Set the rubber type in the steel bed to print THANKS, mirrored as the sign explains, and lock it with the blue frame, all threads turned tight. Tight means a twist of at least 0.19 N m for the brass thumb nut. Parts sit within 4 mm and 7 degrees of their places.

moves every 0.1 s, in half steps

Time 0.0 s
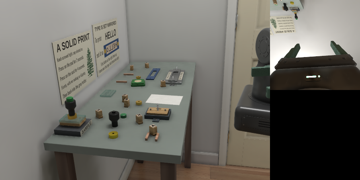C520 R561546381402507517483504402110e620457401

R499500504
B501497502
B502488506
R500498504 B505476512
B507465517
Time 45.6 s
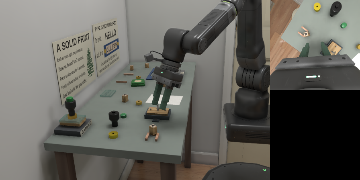C520 R515593460468593482454502589040e600490508

R482516432500468504500
R491520458501478503500
R495514481
R498508495
R500502500498500499500
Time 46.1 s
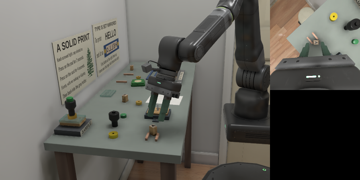C520 R511597446471593477436499577040e595493502

hold
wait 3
R501498503
R502498505
hold
hold
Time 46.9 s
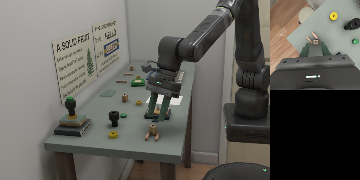C520 R511597447471593476436500577040e595493502

hold
R499502502500502500500
R497508501500504500500
R495518502500508500500
R495528502500512500500
R497534503
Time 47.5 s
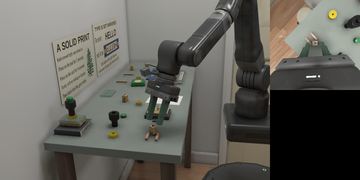C520 R510601447470593478441500581040e593495500

R499532502
R499520502
R501510503
hold
hold
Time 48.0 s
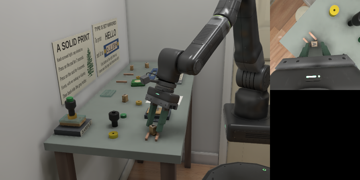C520 R509606447470593478441500581040e591496498

R502498501500502500476
hold
hold
hold
hold
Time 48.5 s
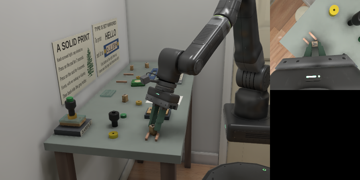C520 R509606447470593478442500581019e591496498

hold
R502494501500500500496
R501484503
R501466507499498502500
R503448514
R510438534500496500500
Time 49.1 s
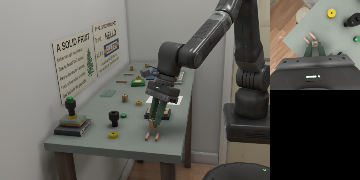C520 R510600449469593478441500581019e594494501

R517440559500492500500
R523456587500490500500
R528476606501488498500
R531490616501486498500
R531498620500486500500
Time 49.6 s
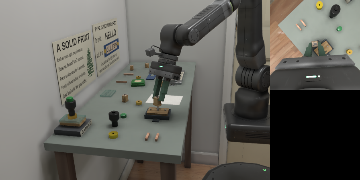C520 R516590473472593475433500574019e606487518

R533500621502484501500
R533500621503484499500
R531500620501486498500
R531500620500486500500
R531500620502486501500
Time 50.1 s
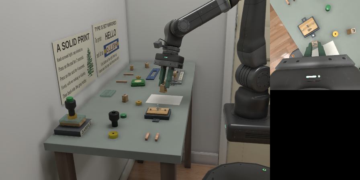C520 R525590506476592470423500564019e617485529

R531500620503486499500
R531500620503484499500
R531500622503484499500
R531500622501486498500
R531502622501486498500
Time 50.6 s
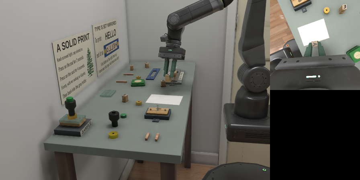C520 R532590536480593468415500553019e619484533

R531502620502484501500
R531500622502484501500
R531500622503486499500
R531502622503486499500
R531502622501484498500
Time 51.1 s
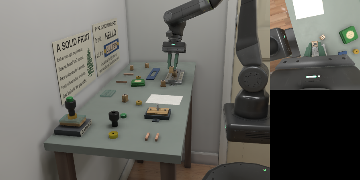C520 R542590572485592465408499539019e611486541

R531502620501484498500
R529502615503486499500
R527506604503488499500
R520518579501490498500
R513530555501494498500
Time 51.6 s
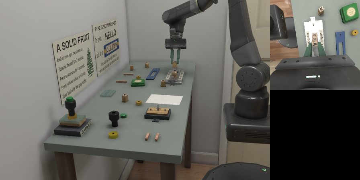C520 R549591600489593464404500528019e601490556

R508536529
R504536510
R502526501502498501500
R501514498
R501504498
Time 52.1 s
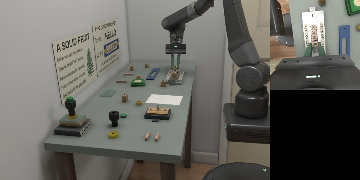C520 R550599605490593464403500525019e597492562

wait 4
R500498496
hold
hold
R501500498
hold
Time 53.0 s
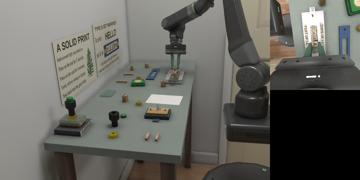C520 R550600605490593464403500525019e597492561

hold
R501500498
R501502496
R501506496
R501508496
R501510496
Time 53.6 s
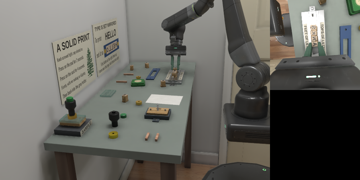C520 R550601605490593464403500525019e597493562

R501510496
R500508496
R500506496
R499504497
R499502497500500500511
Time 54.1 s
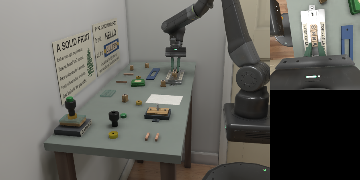C520 R550603604491593464403500525019e596493562

hold
hold
hold
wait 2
R503492499
R501484498
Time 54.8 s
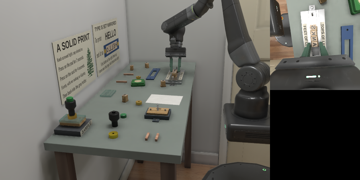C520 R550603604491593464403500525030e596493562

R498468499502504501500
R494456504504508501510
R478456517507518503500
R459464533512532503500
R434480551513550505500
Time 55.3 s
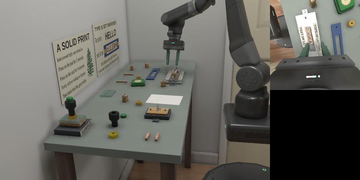C520 R544593608484594471408497539040e599491558

R417492566512564507500
R407498575510570506500
R404498578507572509500
R401500579502574512500
R401500579498574510500
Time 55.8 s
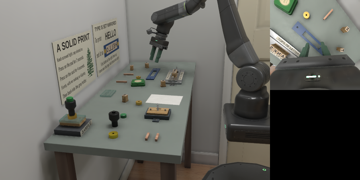C520 R519592629466594495452488587040e590496565

R404500578494572510500
R405500576490568509500
R411504572488564508500
R421510563488556508500
R443516546490542504500
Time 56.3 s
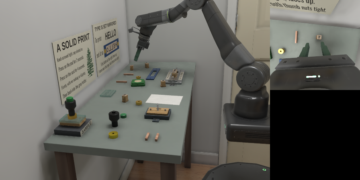C520 R494593649461592509512496599040e573509576

R465520529493526501500
R484516513496514500500
R495508502
hold
R501500498
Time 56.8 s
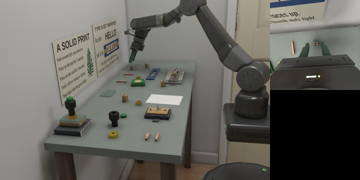C520 R489597653462592510525500597040e568515579

hold
hold
hold
R501498498500498500500
R498502499500496500500
R496510500500494500500
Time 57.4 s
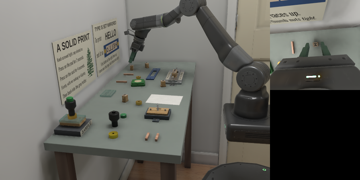C520 R488598653462592509523500597040e568515580

R493518501500494500500
R496524500500494500500
R498526499
R501524498
R501520498
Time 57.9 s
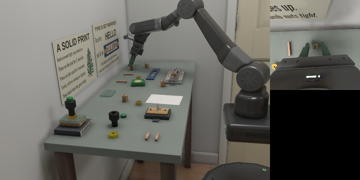C520 R487604654462592507519500598040e566518582

R501512498
R503506499
R503500497
hold
hold
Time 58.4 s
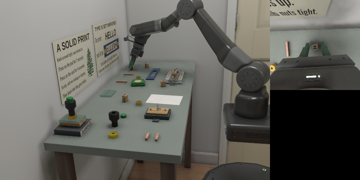C520 R487607654462592507520500598040e565519582

R501498498500500500476
hold
hold
hold
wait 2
R501492498502500501496
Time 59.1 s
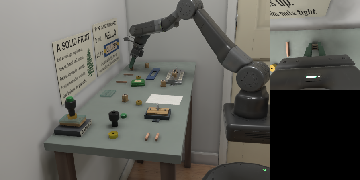C520 R487607654462592507520500598019e565519582

R501484498
R504466495500504500500
R512448492500508500500
R530438480500520500500
R548438466500534500500
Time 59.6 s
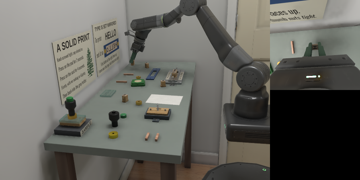C520 R490597652462592511528500596019e570513578

R570454450500550500500
R587474438500562500500
R596488433500568500500
R599496430501572498500
R601500431499574497500
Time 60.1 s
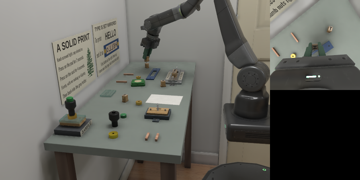C520 R511590638472592528571500570019e587495559

R601498431498574499500
R601498431500574500500
R600500433500574500500
R594504437498570499500
R585508444498564499500
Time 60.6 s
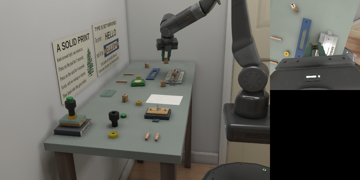C520 R539590619496592539600501508019e602488545

R565518457498548499500
R542530470500532500500
R522536483500518500500
R509536495
R503526499
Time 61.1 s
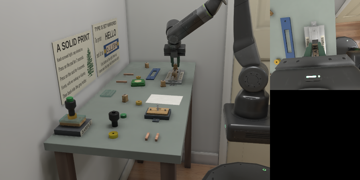C520 R552598610509592538597501475019e603487544

R501514498
hold
hold
R500498500
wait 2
R501500498
R501502498
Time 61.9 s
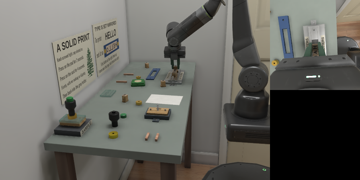C520 R552600610509592538597500475019e602488544

R499504497
R499508497
R500510496
R501510498
R501508498
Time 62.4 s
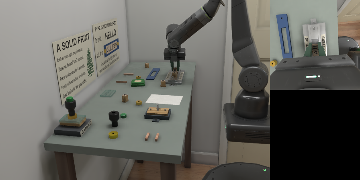C520 R551602610509592538597501475019e600488545

R501508498
R501506496
hold
R501500498500500500511
R499500497
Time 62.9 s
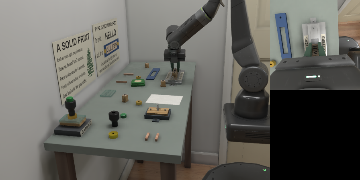C520 R551604610510592538597500475023e599488545

hold
hold
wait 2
R503492499
R502484501
R499470502501502503500
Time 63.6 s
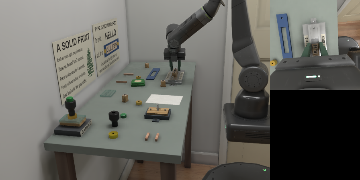C520 R551601609509592538597501475030e600488545

R495458507500504504510
R484456524498508514500
R471464545496516526500
R453478568490526537500
R440490586482534545500
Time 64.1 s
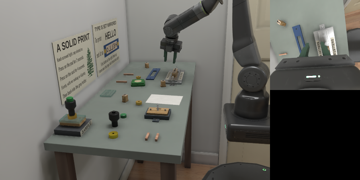C520 R543592621493595532589520459040e603488546

R434498599473540545500
R433498602467542540500
R431498602458542535500
R430500599454540529500
R435504592452536522500
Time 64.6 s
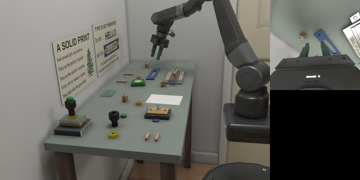C520 R523593650469595503556521420040e589499571

R444508581454532514500
R459512559463522507500
R474516537475514503500
R489510517488506502500
R497506503496502500500
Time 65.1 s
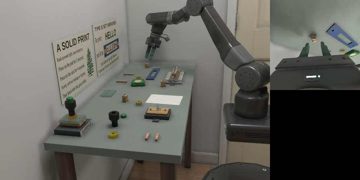C520 R515597662464592483542500409040e579516592

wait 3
R501498498
hold
R500500500
R497506501
R496518500
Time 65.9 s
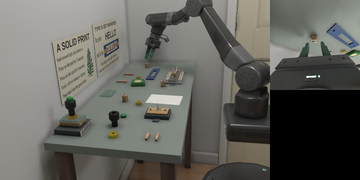C520 R515598662464592483542500409040e578517593

R496528500500498500500
R497532501
R498530499
R501520498
R501510498
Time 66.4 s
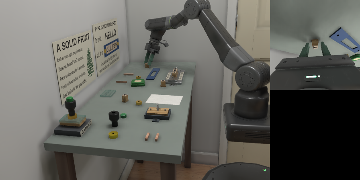C520 R514606663465592483543500410040e576520595

hold
hold
R501498496500500500476
hold
R501498498
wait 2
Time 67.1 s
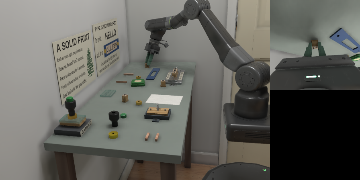C520 R513606663465592483543500410020e576520595

hold
hold
R501498498502500501496
hold
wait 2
R503492499
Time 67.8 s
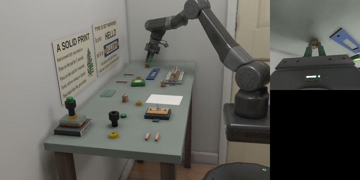C520 R513606663465592483543500410019e576520595

R503484497
R505466493500498500500
R507450488500496500500
R519440473500488500500
R535440456500478500500
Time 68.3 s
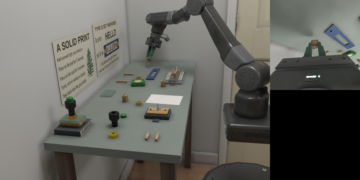C520 R517595659466592481549500413019e579516592

R552452435500468500500
R563470418500458500500
R571486410498454499500
R573496404498452499500
R574500402500450500500
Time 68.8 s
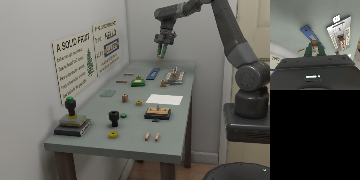C520 R535590635476592469580501439019e590502579

R576500403501452498500
R571502410499456497500
R562506421498460499500
R547518441500468500500
R532530459501478498500
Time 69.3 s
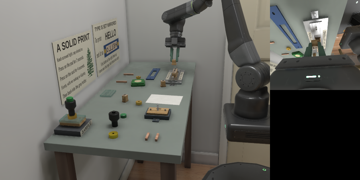C520 R551593615488592463596501472019e598494566

R515536478
R506534491500496500500
R501524496
R501512498
R501504498
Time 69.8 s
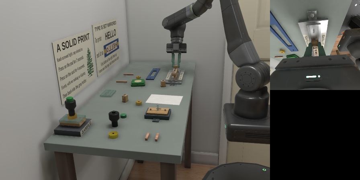C520 R552600613490592462597500475019e596495567

hold
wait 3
R501500498
R500504496
R500508494
R500508494
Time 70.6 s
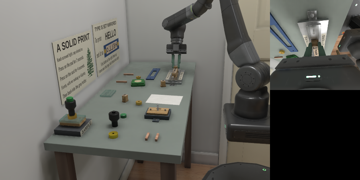C520 R552601613490592462597500475019e596495567

R501508496
R501508498
R501508498
R501506498
hold
